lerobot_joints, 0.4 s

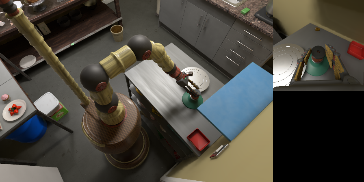R joints 13 1 74 76 85 -44 133, 557 -315 143, 24 -76 -60, -91 -39 13, 57. Torso joints 327. Base. Camera -89 -377 1146, 32 35 -88, 66 -75 -6
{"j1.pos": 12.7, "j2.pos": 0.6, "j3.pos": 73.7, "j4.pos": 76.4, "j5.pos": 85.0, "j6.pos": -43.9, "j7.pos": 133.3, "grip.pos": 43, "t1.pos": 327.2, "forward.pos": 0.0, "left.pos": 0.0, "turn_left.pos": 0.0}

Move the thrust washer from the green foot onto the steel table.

{"j1.pos": 7.0, "j2.pos": -3.1, "j3.pos": 72.9, "j4.pos": 81.2, "j5.pos": 90.7, "j6.pos": -47.6, "j7.pos": 133.5, "grip.pos": 37, "t1.pos": 327.3, "forward.pos": 0.0, "left.pos": -0.1, "turn_left.pos": 0.0}
